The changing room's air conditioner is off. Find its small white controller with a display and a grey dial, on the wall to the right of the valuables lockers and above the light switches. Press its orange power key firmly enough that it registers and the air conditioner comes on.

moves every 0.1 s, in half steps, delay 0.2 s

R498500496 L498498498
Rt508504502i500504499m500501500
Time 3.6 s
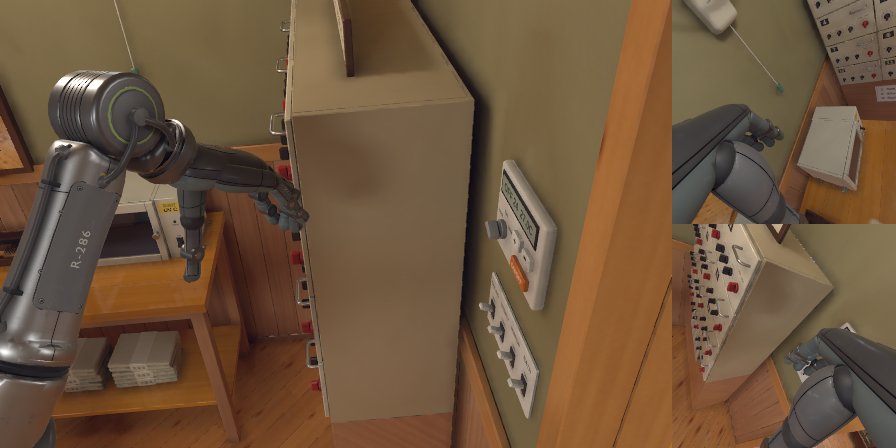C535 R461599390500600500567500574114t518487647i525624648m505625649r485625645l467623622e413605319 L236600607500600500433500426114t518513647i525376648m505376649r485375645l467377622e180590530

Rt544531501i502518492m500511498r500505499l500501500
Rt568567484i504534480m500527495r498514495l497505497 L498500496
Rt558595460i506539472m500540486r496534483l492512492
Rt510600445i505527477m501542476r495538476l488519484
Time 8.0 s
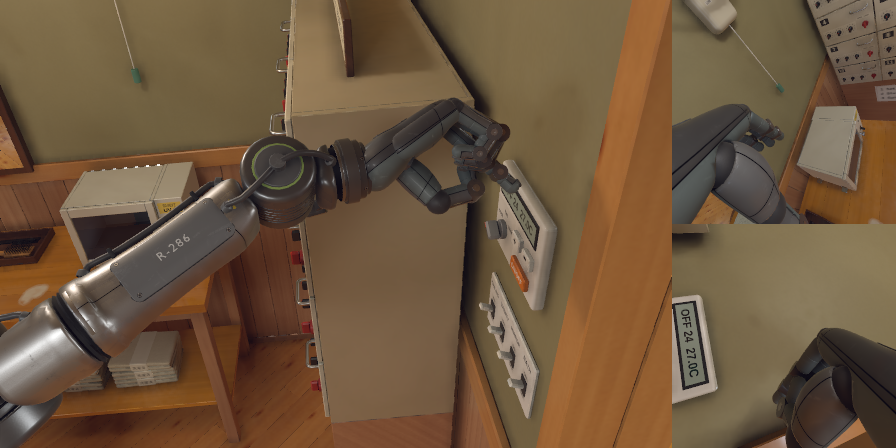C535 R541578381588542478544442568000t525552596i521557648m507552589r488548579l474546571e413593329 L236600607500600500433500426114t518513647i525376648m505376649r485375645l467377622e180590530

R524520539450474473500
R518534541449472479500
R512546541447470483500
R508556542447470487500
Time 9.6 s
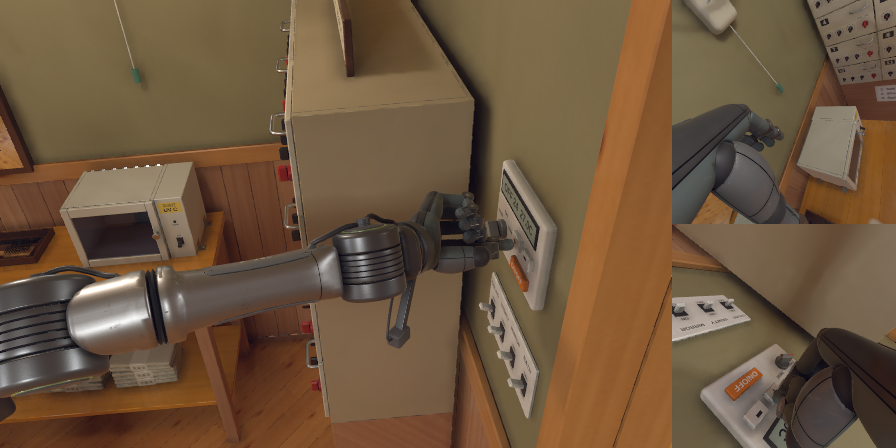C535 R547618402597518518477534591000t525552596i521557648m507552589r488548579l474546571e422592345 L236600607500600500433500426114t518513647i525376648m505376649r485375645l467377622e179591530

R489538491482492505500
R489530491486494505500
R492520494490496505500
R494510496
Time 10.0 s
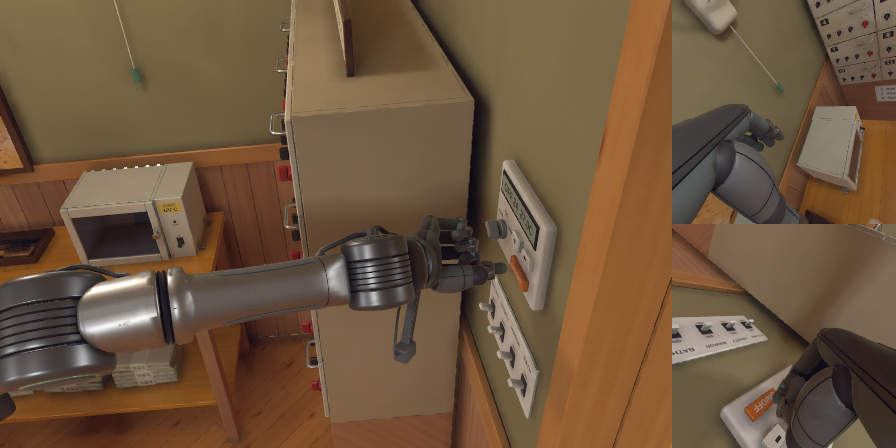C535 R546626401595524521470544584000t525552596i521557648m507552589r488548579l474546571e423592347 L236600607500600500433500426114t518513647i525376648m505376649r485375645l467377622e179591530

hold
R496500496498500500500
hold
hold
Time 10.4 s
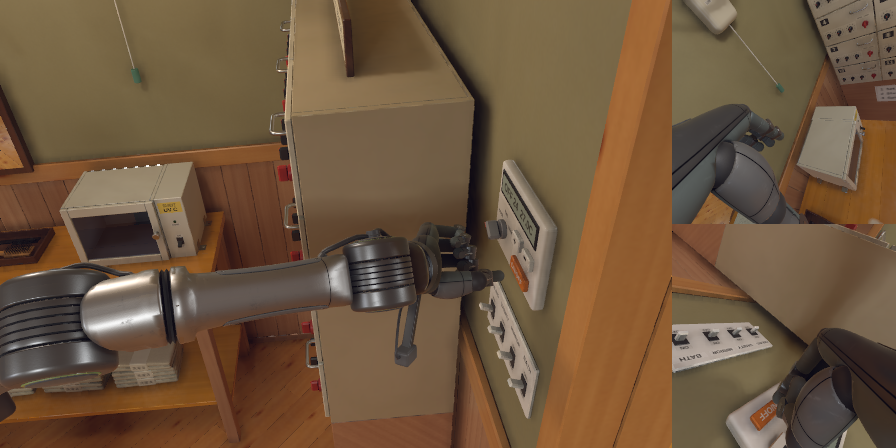C535 R545628401594526522468546583000t525552596i521557648m507552589r488548579l474546571e424592348 L236600607500600500433500426114t518513647i525376648m505376649r485375645l467377622e179591530

hold
hold
hold
R496496498
R494496498
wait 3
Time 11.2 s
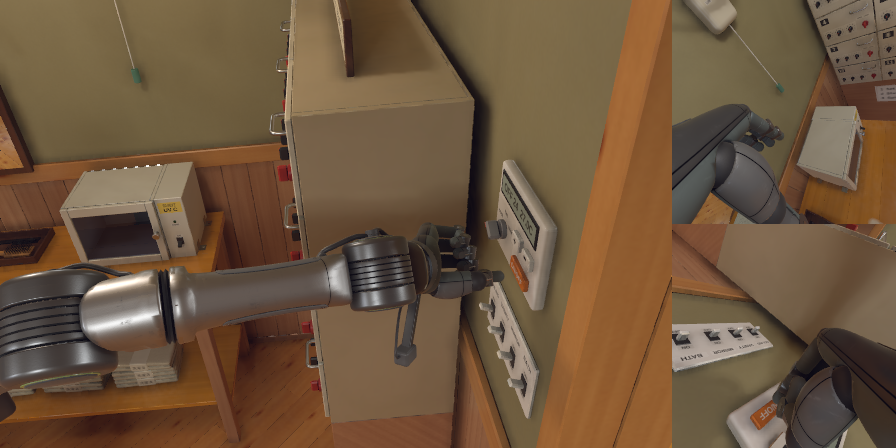C535 R545628401594526522468547582000t525552596i521557648m507552589r488548579l474546571e423592348 L236600607500600500433500426114t518513647i525376648m505376649r485375645l467377622e179591530

hold
R500498498
R504498498
R510498497
R512498497
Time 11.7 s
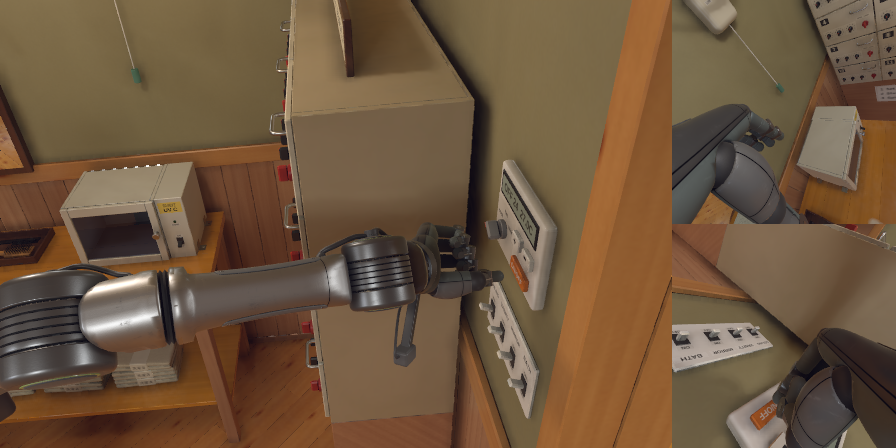C535 R545628401594526522468547582000t525552596i521557648m507552589r488548579l474546571e423592348 L236600607500600500433500426114t518513647i525376648m505376649r485375645l467377622e179591530

R512496499
R512498499
R512498499
R512498499
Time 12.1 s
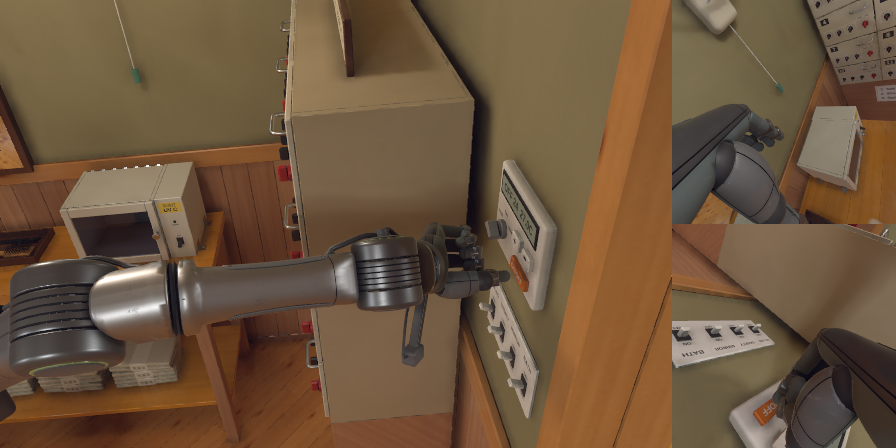C535 R547628401594526522468547582000t525552596i521557648m507552589r488548579l474546571e425592351 L236600607500600500433500426114t518513647i525376648m505376649r485375645l467377622e179591530

R510498499
R508496500
R506498500
R508498500
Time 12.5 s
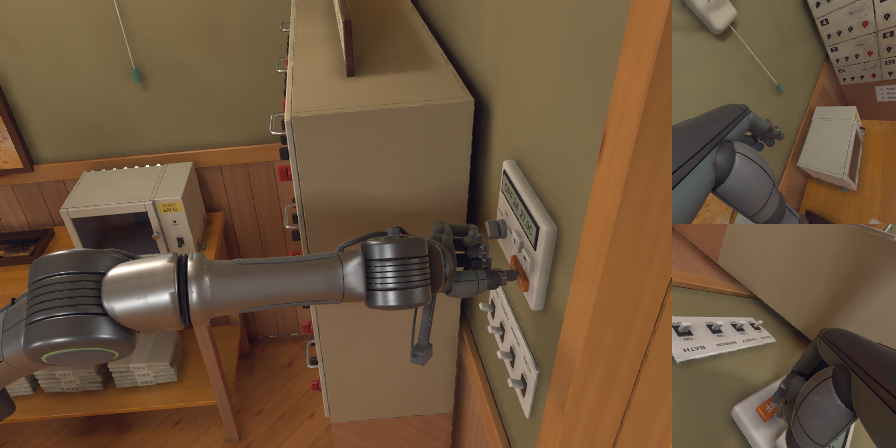C535 R550628401594526522468547582000t525552596i521557648m507552589r488548579l474546571e427593355 L236600607500600500433500426114t518513647i525376648m505376649r485375645l467377622e179591530

R510498499
R512498499
R498498498
hold
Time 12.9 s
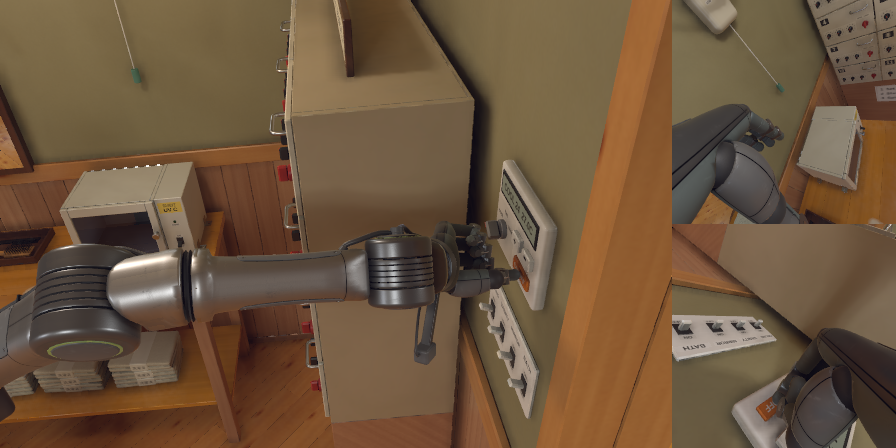C535 R550628401594527522467547582000t525552596i521556648m507552589r488548579l474546571e428594358 L236600607500600500433500426114t518513647i525376648m505376649r485375645l467377622e179591530

hold
R500500496i499500500
hold
Ri499501500
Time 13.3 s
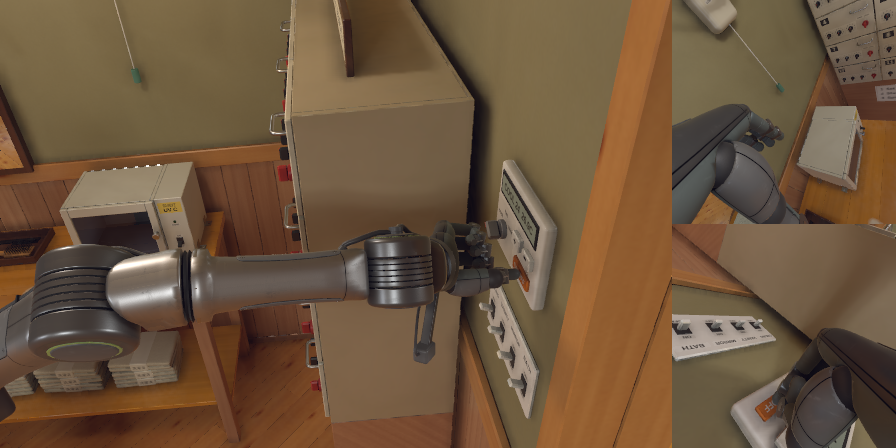C535 R550628401594526522468547582000t525552596i521556648m507552589r488548579l474546571e427593357 L236600607500600500433500426114t518513647i525376648m505376649r485375645l467377622e180590530

R494498496
R476500493i499502501
R455496493500500502500
R436490494500496506500
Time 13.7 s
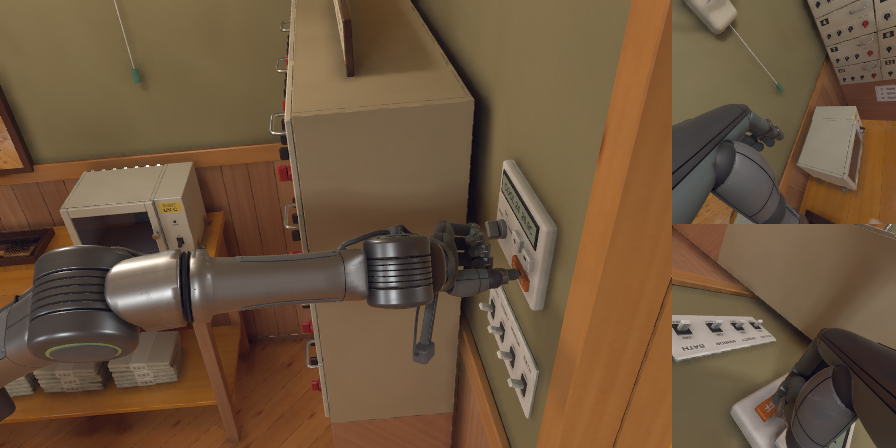C535 R550628401594526522468547582000t525552596i521555647m507552589r488548579l474546571e427593357 L236600607500600500433500426114t518513647i525376648m505376649r485375645l467377622e180590530

R426482496498492508500
R420472499497490510500
R418460499497490512500i500499500
R422446496495490514500
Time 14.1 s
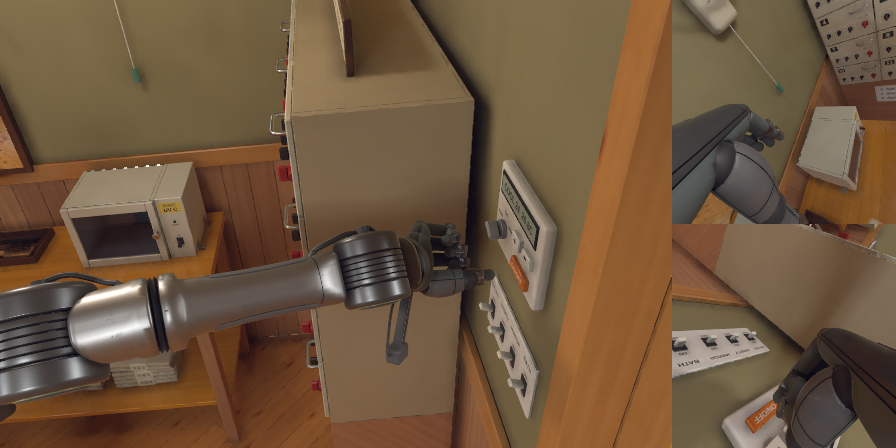C535 R540627400593529524465546581000t525552596i520558648m507552589r488548579l474546571e422593344 L236600607500600500433500426114t518513647i525376648m505376649r485375645l467377622e179591530

R425434490495490514500
R441438487495492512500
R463460490
R482482493
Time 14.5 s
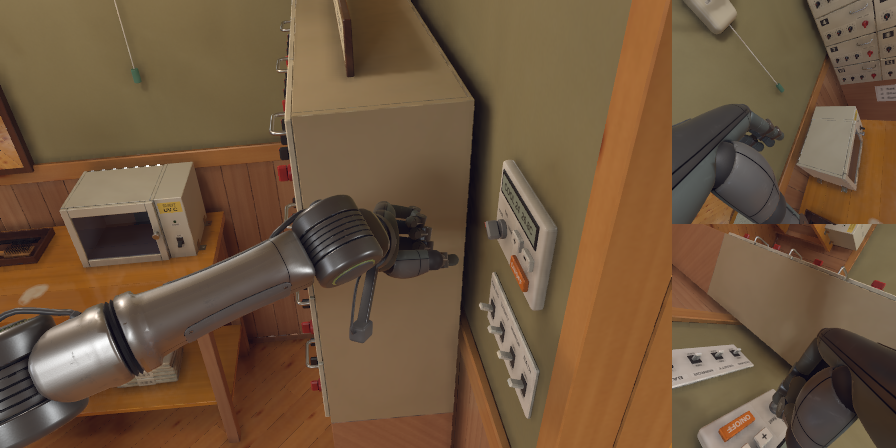C535 R528618400589536528456545578000t525552596i521556648m507552589r488548579l474546571e418595334 L236600607500600500433500426114t518513647i525376648m505376649r485375645l467377622e180590530

hold
hold
hold
Ri500502501
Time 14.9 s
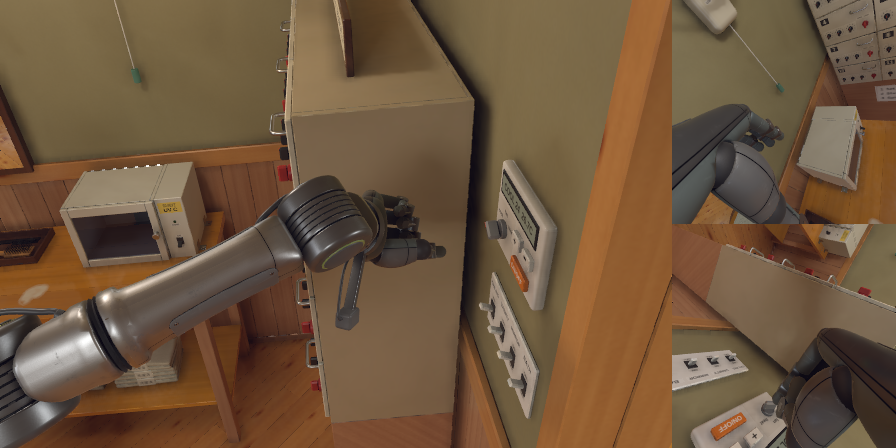C535 R524615400587539529454545577000t525552596i521556648m507552589r488548579l474546571e416594332 L236600607500600500433500426114t518513647i525376648m505376649r485375645l467377622e180590530

Rt500501509i499511503m500500504r500500501
Rt498491534i499526505m499503523r500498515l501498506
Rt495463550i501548503m498527549r498513545l500500531
Rt494441539i505554498m498563552r497547561l496529554
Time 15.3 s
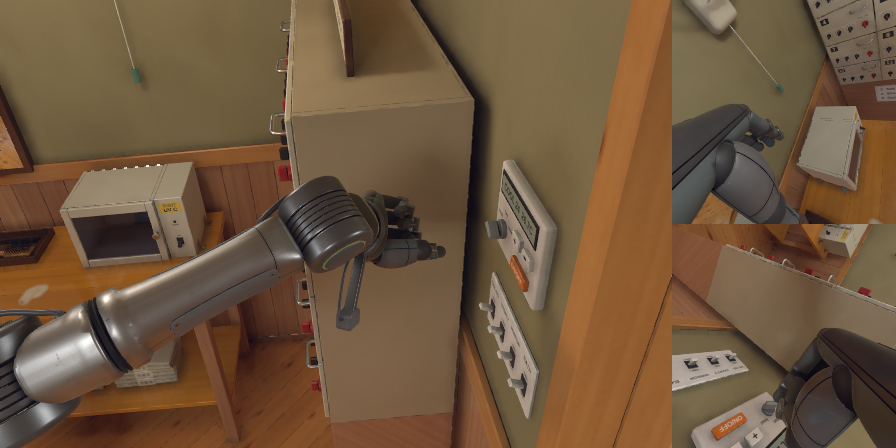C535 R524615399587539529454545577000t525553602i520563650m507552592r488547580l474546571e416594332 L236600607500600500433500426114t518513647i525376648m505376649r485375645l467377622e180590530

Rt496449516i504536496m499559532r497575545l492571544
Rt498471500i504519496m500538509r499554518l493572517
Rt499488498m500518500r500526501l498541496
Rm500510500r500512498l501512495
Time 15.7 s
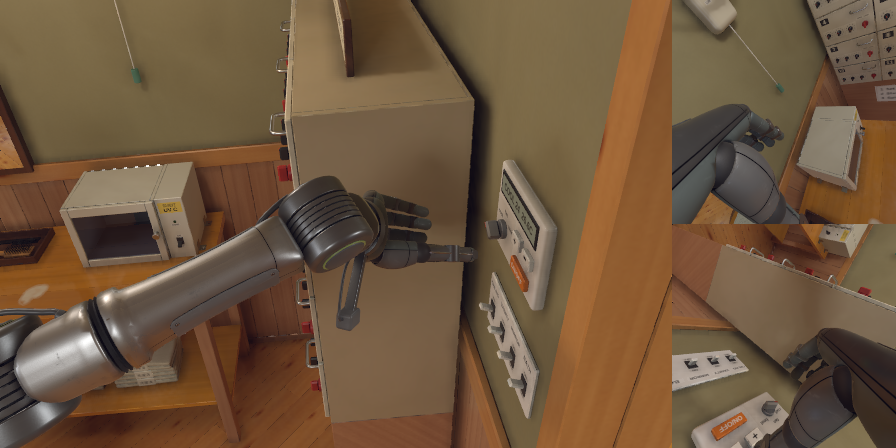C535 R525615400587539529454545577103t519495649i524619650m505612649r485606647l468595631e416594332 L236600607500600500433500426114t518513647i525376648m505376649r485375645l467377622e180590530

Rl500506497
Rl500504498
Rl500503499
hold
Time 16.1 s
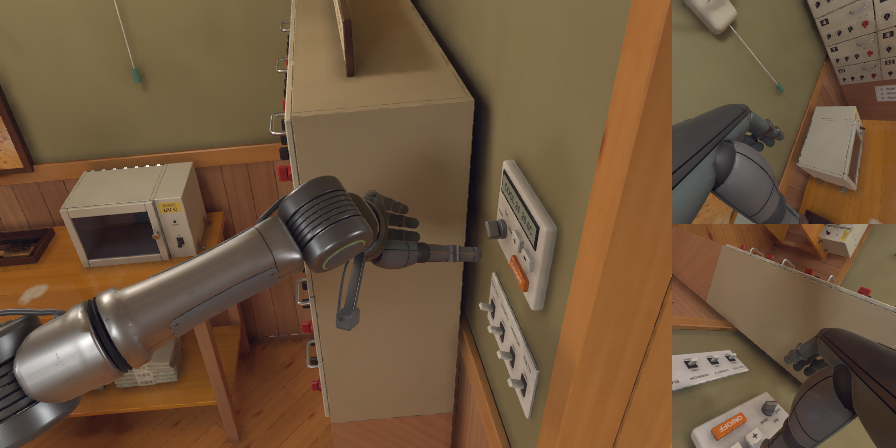C535 R524615399587539529454545577114t518487647i525624648m505624649r485624645l467622623e416594332 L236600607500600500433500426114t518513647i525376648m505376649r485375645l467377622e180590530

hold
hold
hold
hold
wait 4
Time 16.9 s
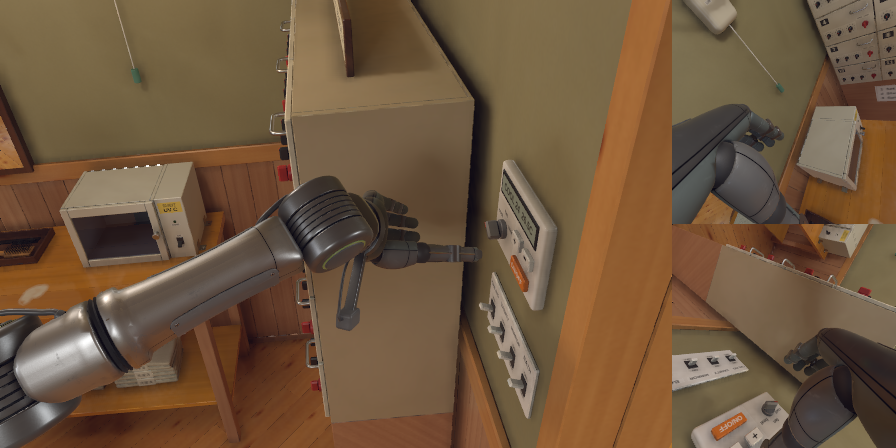C535 R525615400587539529454545577114t518487647i525624648m505624649r485625645l467621623e416594332 L236600607500600500433500426114t518513647i525376648m505376649r485375645l467377622e180590530

hold
hold
hold
hold
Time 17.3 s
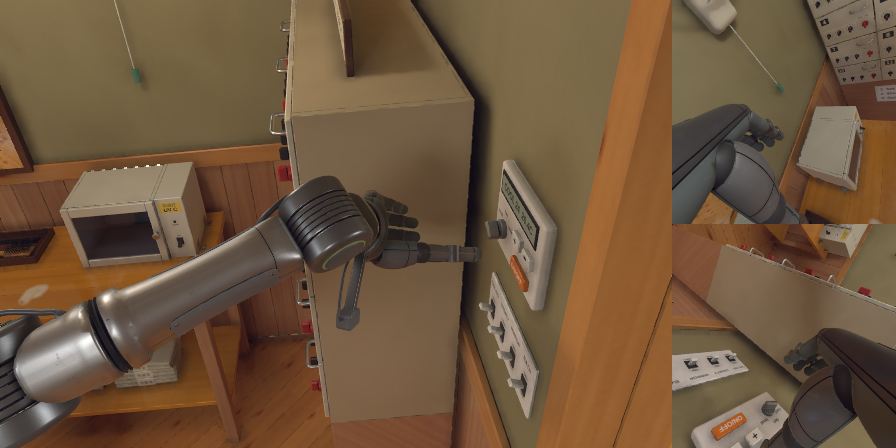C535 R525615400587539529454545577114t518487647i525624648m505624649r485625645l467621623e416594332 L236600607500600500433500426114t518513647i525376648m505376649r485375645l467377622e180590530

done
